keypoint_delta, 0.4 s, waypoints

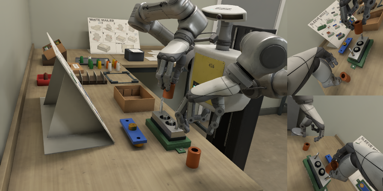R 99 228 727, -6 100 -7, -63 -10 -77, 26, tips 15 29 134, 26 71 136, 6 70 135, -11 46 60. L 160 276 544, 0 100 0, 99 0 -15, 41, tips 14 -22 134, 25 -79 135, 7 -79 135, -11 -43 71. Base. Camera 388, 3 35 94, 100 -8 0

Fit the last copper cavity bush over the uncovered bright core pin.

R500541492489500483507501505t498516496i499491498m500494498r500500500 L500512499505501500496501502t500500500i500500500m500500500r500500500 B500500500
